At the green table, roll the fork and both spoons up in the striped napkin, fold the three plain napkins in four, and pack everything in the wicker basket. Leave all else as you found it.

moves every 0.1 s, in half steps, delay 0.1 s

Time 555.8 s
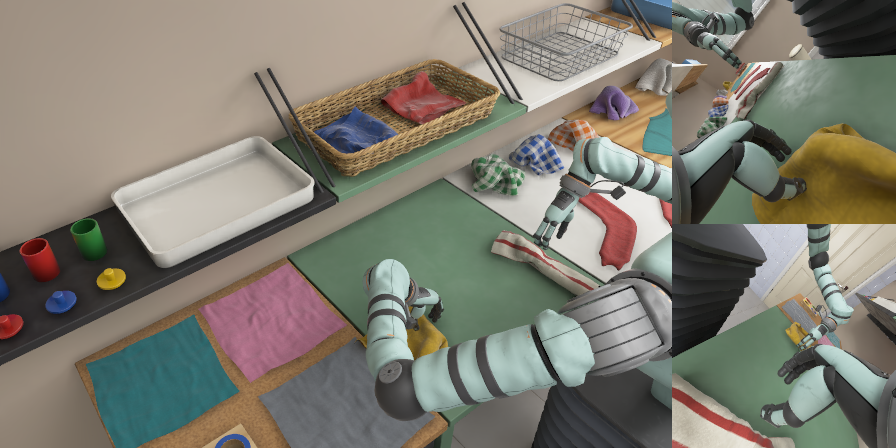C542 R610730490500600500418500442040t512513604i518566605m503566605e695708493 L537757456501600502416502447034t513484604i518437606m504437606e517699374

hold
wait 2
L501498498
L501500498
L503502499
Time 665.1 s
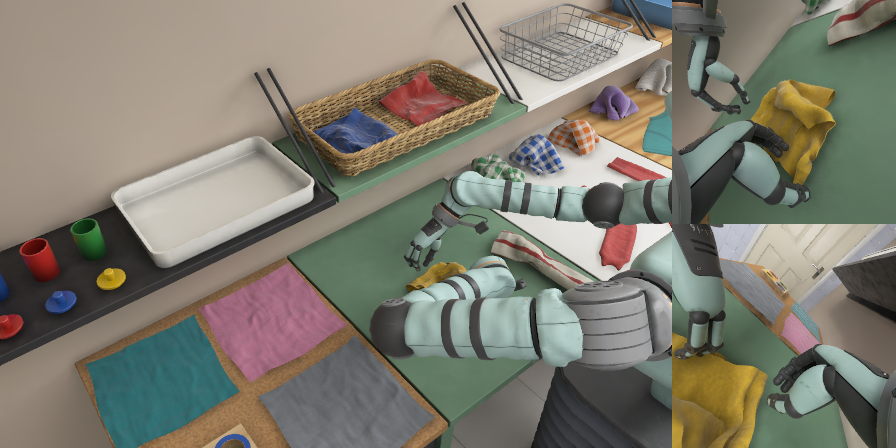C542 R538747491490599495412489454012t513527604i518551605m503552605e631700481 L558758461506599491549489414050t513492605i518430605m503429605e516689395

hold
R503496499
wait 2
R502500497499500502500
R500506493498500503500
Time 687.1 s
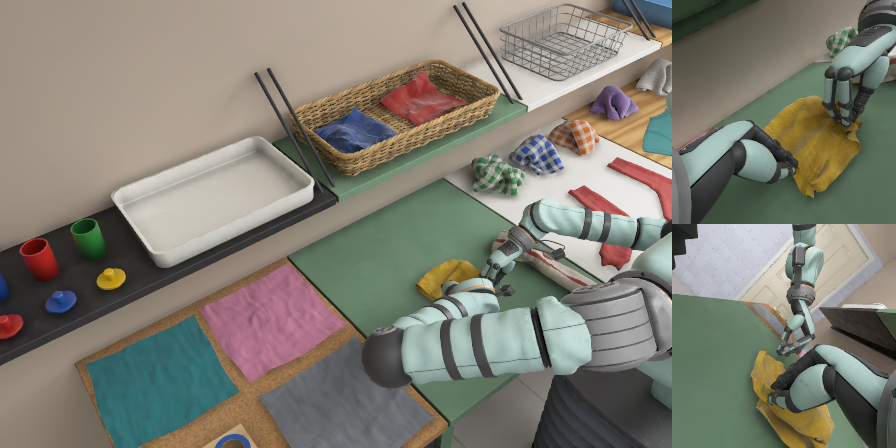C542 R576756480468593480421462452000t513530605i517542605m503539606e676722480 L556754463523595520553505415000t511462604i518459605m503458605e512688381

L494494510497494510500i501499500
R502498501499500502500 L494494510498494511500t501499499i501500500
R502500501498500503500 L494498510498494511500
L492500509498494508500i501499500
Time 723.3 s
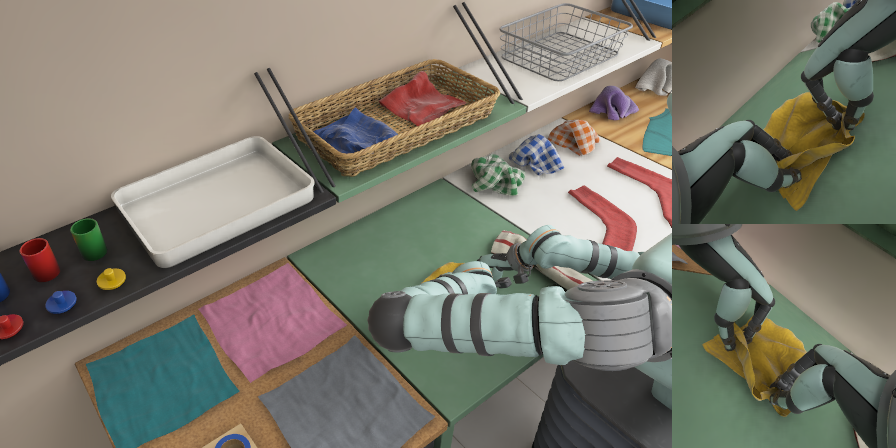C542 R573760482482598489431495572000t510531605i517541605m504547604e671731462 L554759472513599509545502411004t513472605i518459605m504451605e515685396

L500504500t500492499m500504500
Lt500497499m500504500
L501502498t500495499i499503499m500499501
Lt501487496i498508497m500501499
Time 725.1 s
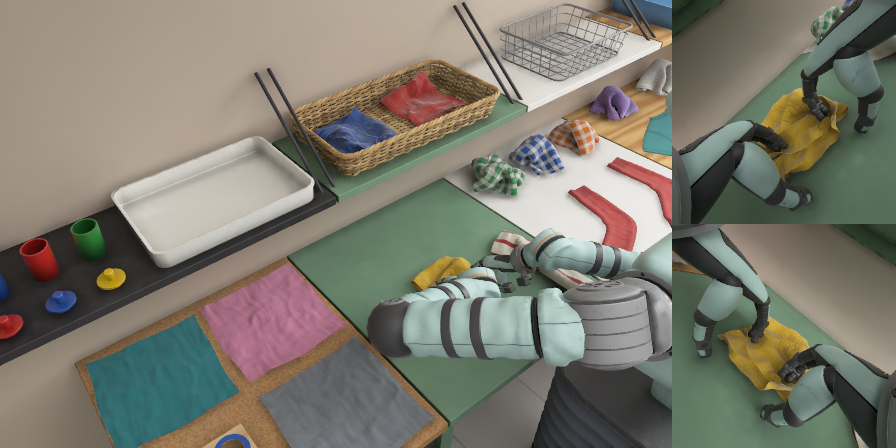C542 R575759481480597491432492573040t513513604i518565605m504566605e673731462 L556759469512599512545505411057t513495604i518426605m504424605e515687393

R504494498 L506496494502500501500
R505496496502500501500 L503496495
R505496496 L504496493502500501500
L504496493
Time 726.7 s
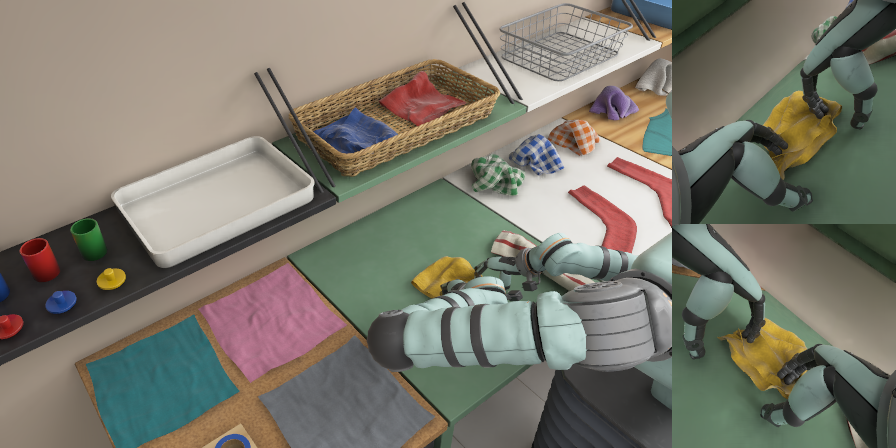C542 R576759480476597496432486572038t513514604i518564606m504565605e676732461 L557759466509598518545512411056t513495604i518426605m504426605e515690389

hold
L501500498502500501500
hold
L500498500
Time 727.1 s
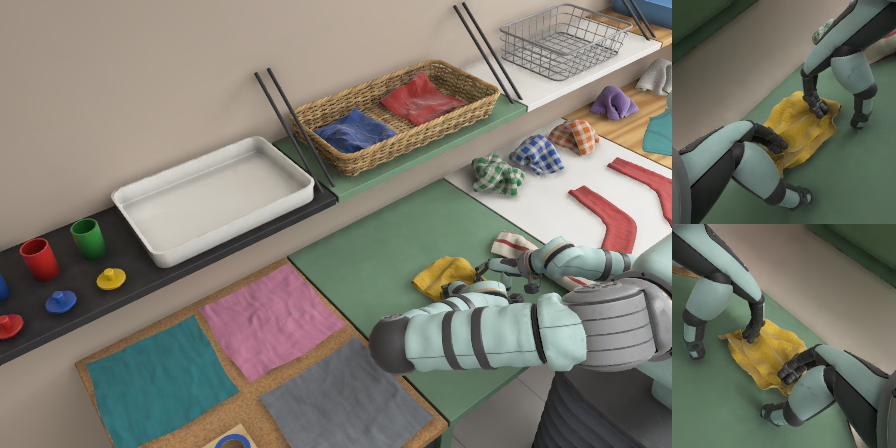C542 R576759480475597497432485572038t513514604i518564606m504565605e677732460 L557759466508598519544514411056t513495604i518426605m504426605e515691389

hold
R500500500
L501500498t499500500
hold
R501502498 L502502501
L502502501
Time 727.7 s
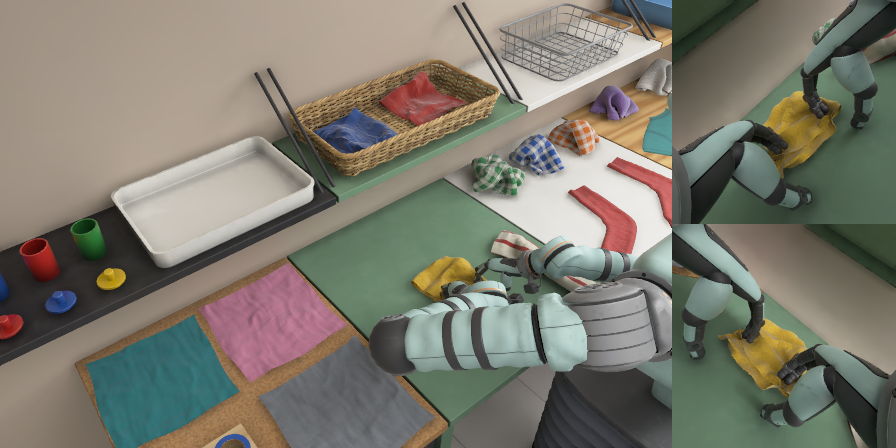C542 R576759480475597497432485572038t513514604i518564606m504565605e677732460 L557759466508598519544514411056t513495604i518426605m504426605e515691389

hold
hold
Rt500499500
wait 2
R500498500 L501498498
R500494500502500501500 L501494498t500499500
R500486500t501499501 L501484498
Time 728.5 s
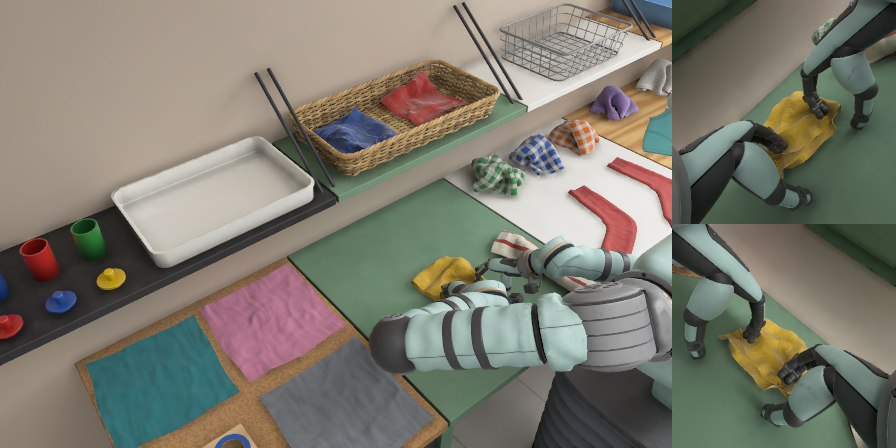C542 R576759480475597497432485572038t512514604i518564606m504565605e676732460 L557759466508598519544513411056t513495604i518426605m504426605e515691389

R503480499 L501476498
R504478498 L501476498502502501500
R501482498t500501499 L502480501
R497488505 L498486508500500500500
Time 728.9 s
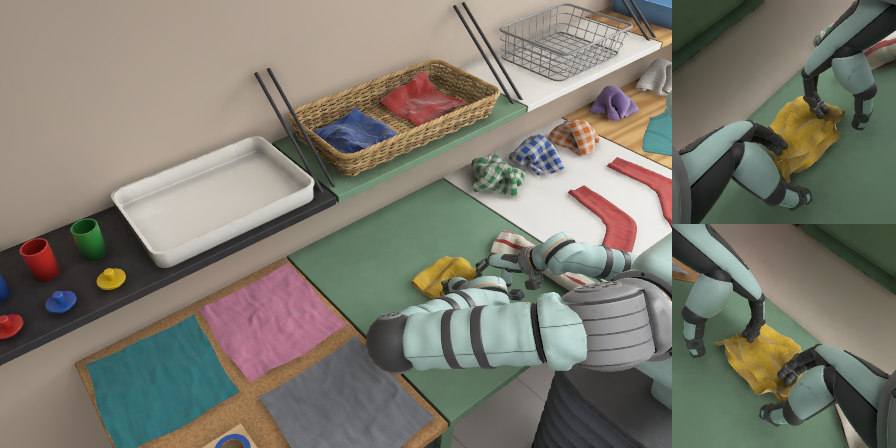C542 R576755480475597497432484572039t513513605i518564606m504565605e676732460 L557755466508598520544514411056t513495604i518426605m504426605e514689388

R493492512 L494492515498500499500
R491494516498500499500 L492494518
R491496516 L490496517498500499500
R494502510 L494502510
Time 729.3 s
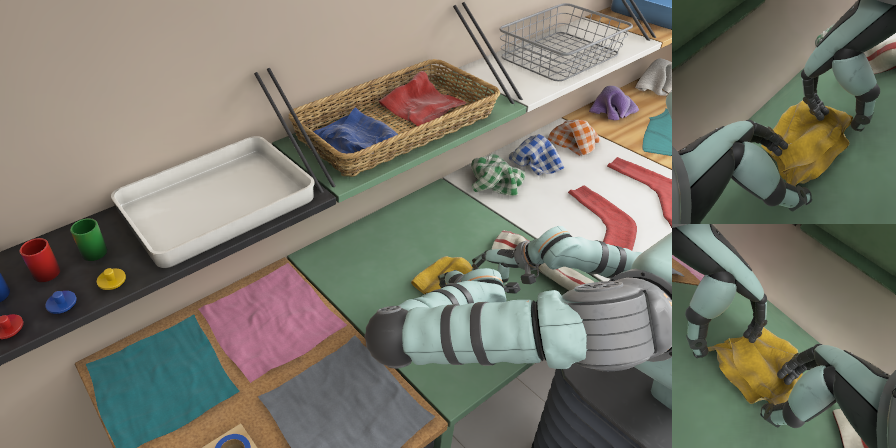C542 R574754482475597496432485572038t513514604i518564606m504565605e674731462 L555754470508598519544513411056t513495604i518426605m504426605e514687390

R498508503 L498508503
R503512499 L503514499e503506506
R503516499 L503518499e505506507
R500514500 L500514500
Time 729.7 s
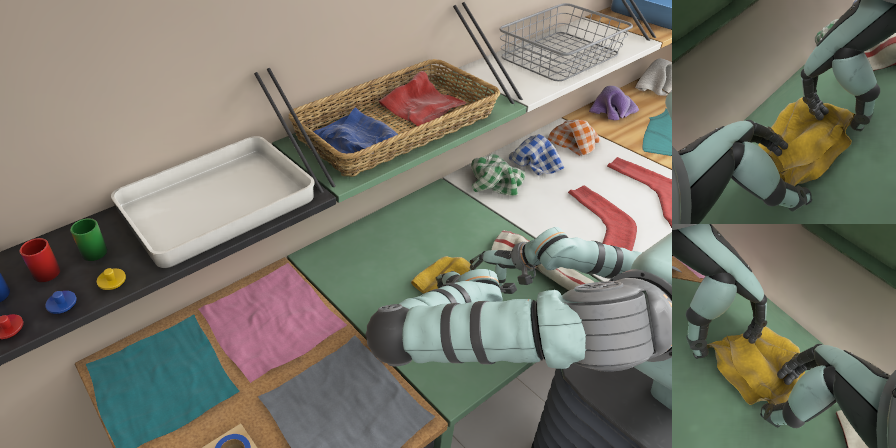C542 R573758483475597496432485572038t513514604i518564606m504565605e674731463 L555757471509598518544513411056t513495604i518426605m504426605e515688391

R500508500 L501508498
hold
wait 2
R503498499
R503500499 L502500501
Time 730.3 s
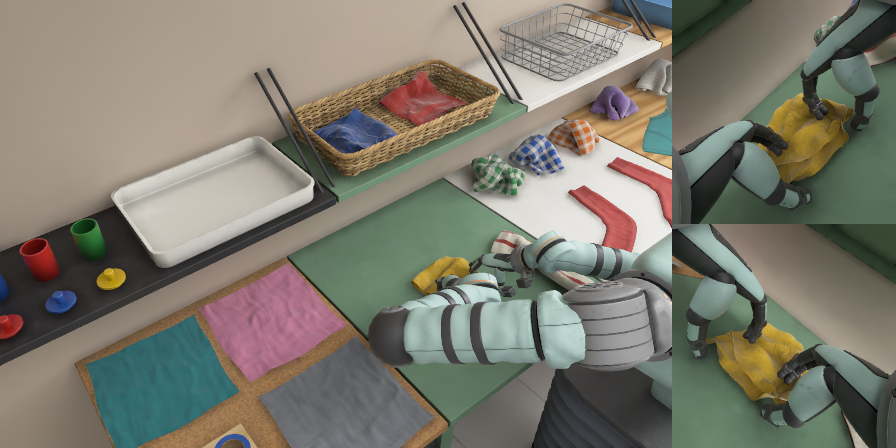C542 R573759483475597496432485572038t513514604i518564606m504565605e674731462 L555759471509598518544513411056t513495604i518426605m504426605e515689391

R501500498
R501502498t499500501 L503500499
Lt500501500
L501500498
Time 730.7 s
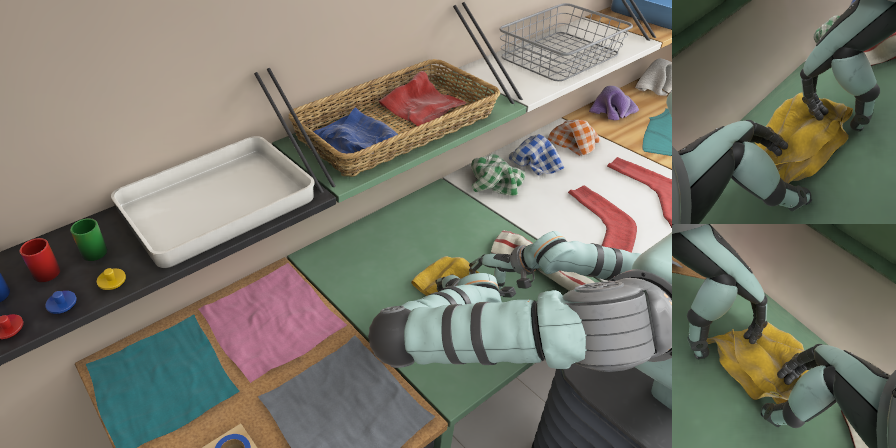C542 R573759483475597496432485572037t513515604i518564606m504565605e674731462 L555759471509598518544513411055t512494604i518426605m504426605e515689391

R500502500 L500502500
Rt500498500
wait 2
R499502502t500504500i500494499m500495500
R498502503
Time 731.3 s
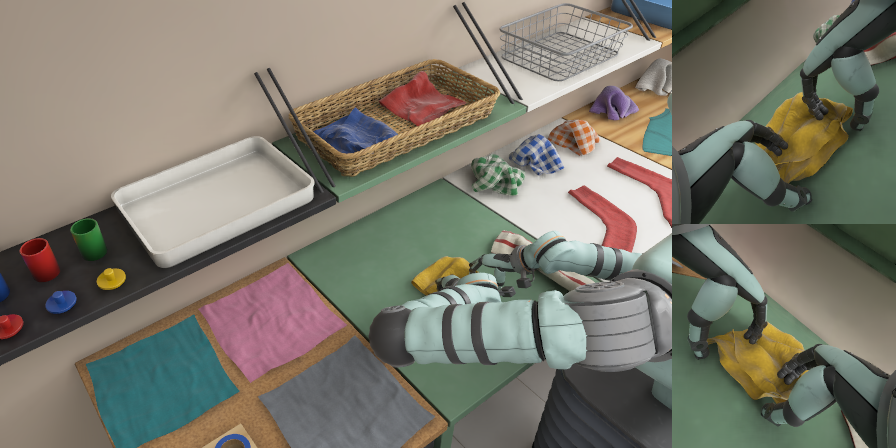C542 R573759483475597496432486572037t513515604i518564606m504565605e674731463 L555759471509598518544512411056t513494604i518426605m504426605e515689392

R498502503i500494500
R495502504t500505500i500496500m500495500 Lt500502500
R495502504i500496500
R497502505t500505500i500495500m500495500
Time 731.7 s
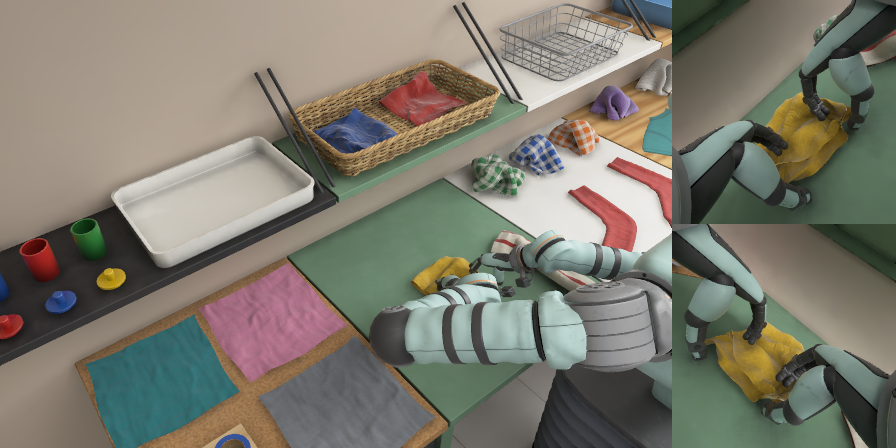C542 R572759484475597496432486572028t513517605i517557605m504558605e673731463 L555759471509598518544512411056t513495604i518426605m504426605e515689392

R497502505t500505500i500496500m500495500 Lt500502501
R498502503t499505500i500496500m500495500
R498502503t499505500i500495500m500495500
R497502505t499506500m500495500
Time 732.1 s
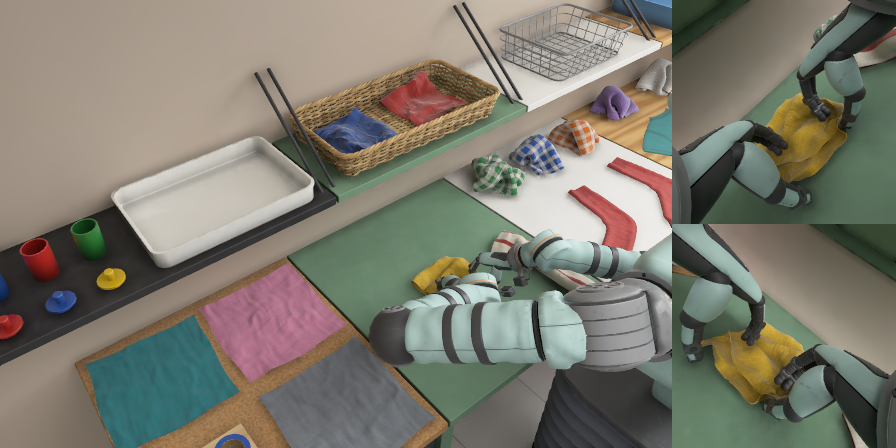C542 R572759485475597496432486572020t513520605i517552605m504553605e672731463 L555759471509598518544512411056t513495605i518426605m504426605e515689392

R495502504t499506500i500495500m500495500
R496502502t499506500i500495500m500495500 Lt500503499
R498502503t499506500i500495500m500495500
R498502503t500507500i500494500m500495500
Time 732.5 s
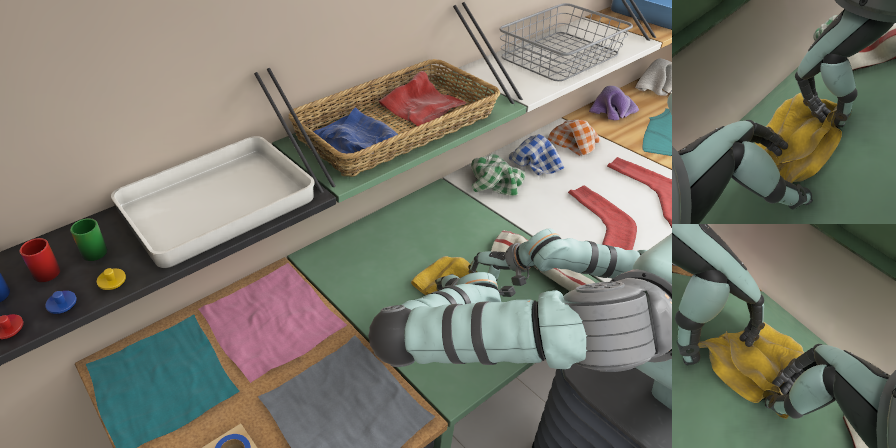C542 R571759486475597496432485572009t513525605i517547606m504547605e672730464 L555759471509598518544512411056t513494605i518426605m504426605e515689392

R498502503t499508499i500494499m500495500
Rt499508499i500494499m500495500
Rt499505499i500496499m500498500
Rt500512496i499494498m500497498
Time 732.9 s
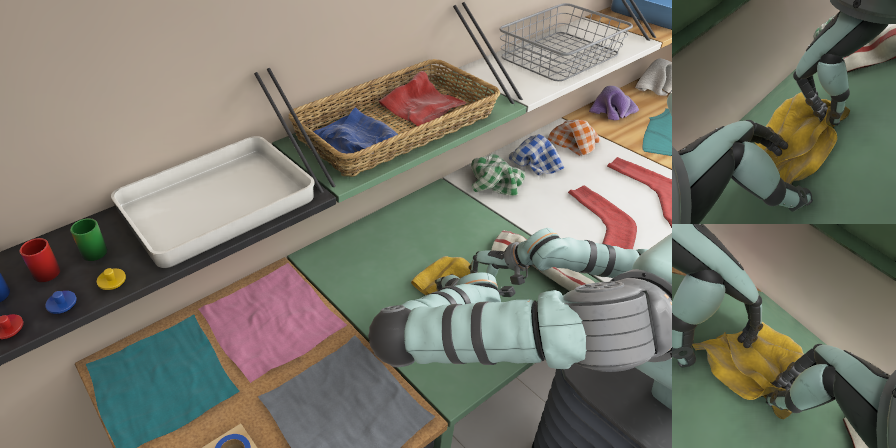C542 R571759486475597497432485572001t513529606i518542605m504543606e671730464 L555759471509598518544512411056t513495604i518426605m504426605e515689392

Rt501520493i499489496m500494497
Rt502525490i498486494m500492496
hold
hold
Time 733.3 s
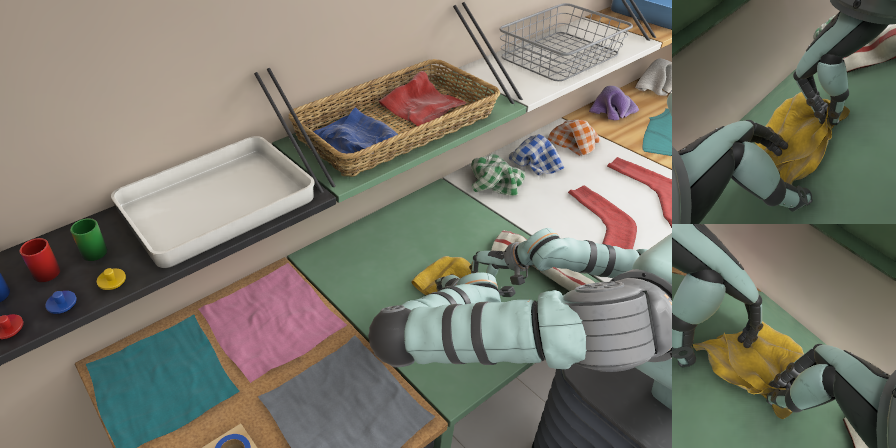C542 R570759486475597496432485572000t513530605i519541605m502540604e671730464 L555759471509598518544512411056t513495604i518426605m504426605e515689392

Rt502524490 L502502501t500496500i500505500m500504500
L501502503t500495500i500506500m500505500
L500502504i500506500m500505500
L499502506t500494500i500505500m500505500
L498502508i500505500m500505500
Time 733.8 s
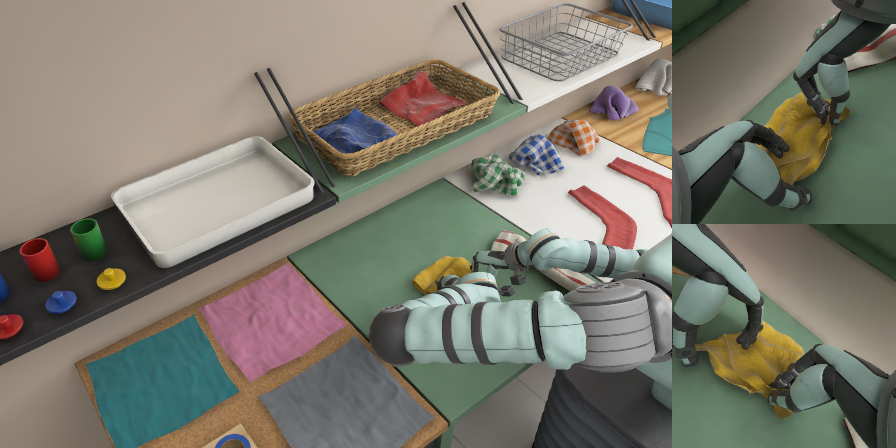C542 R570759486475597496432485572000t512530605i519541605m502540604e671730464 L555759472509598518544512411049t513494604i518433605m504432606e515689392

L496502507t500494500i500505500m500505500
L497502505t500494500i500505500m500505499
L499502506t500494500i500505500m500506500
L499502506t500494500i500504500m500505500
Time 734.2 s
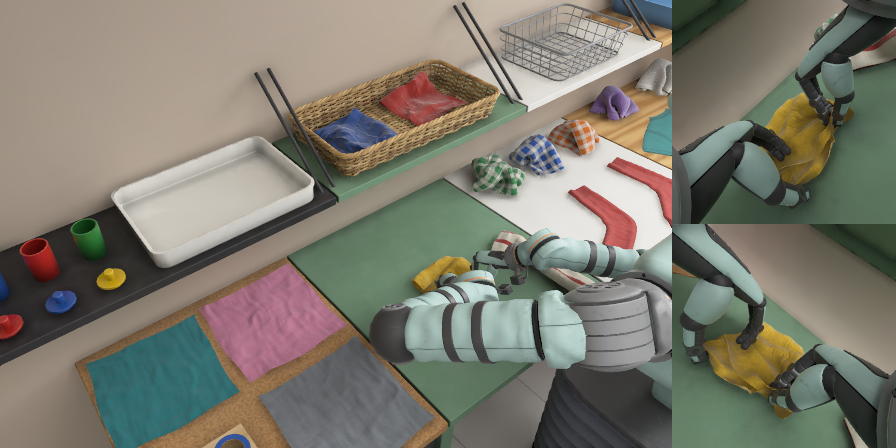C542 R570759486475597496432485572000t512530605i519541605m502540604e671730464 L554759473509598518544512411040t513491604i518439605m504438605e516689393

L497502505t500494500i500504500m500505500
L497502505t500494500i500504500m500505500
L497502505t500494500i500504500m500505500
L496502507i500504500m500505500
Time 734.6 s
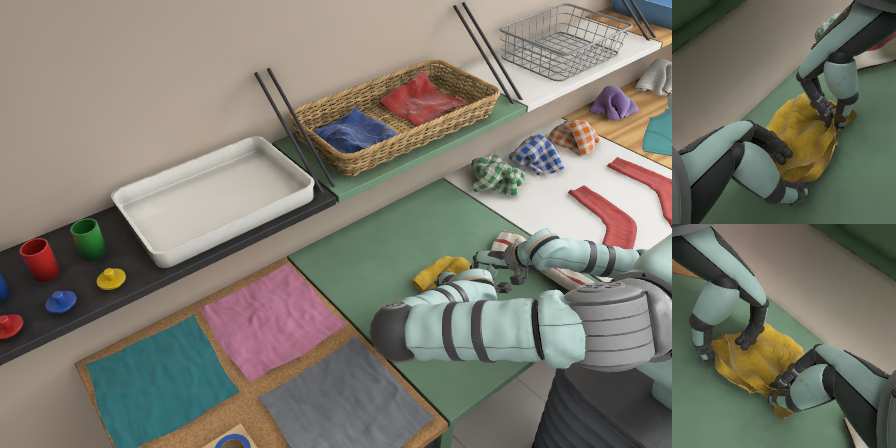C542 R570759486475597496432485572000t512530605i519541605m502540604e671730464 L553759474509598518544512411032t513489604i518443605m504444605e516689393

L496502507t499494500i500504500m500505500
L499502506i500505500m500505500
L499502506t499494500i500505500m500505500
L497502505t500494500i500505500m500505500
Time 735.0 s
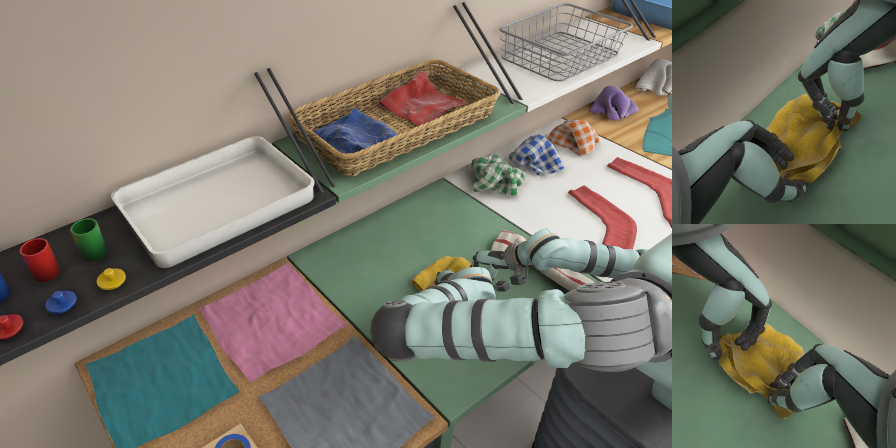C542 R571759486475597496432485572000t512530605i519541605m502540604e671730464 L553759475509598518544512411023t513485604i518449605m504450605e516689394

L497502505t500494500i500505500m500505500
L497502505t500493500i500505500m500505500
L497502505t499493500i500505500m500505500
Lt499492500i500506500m500505500
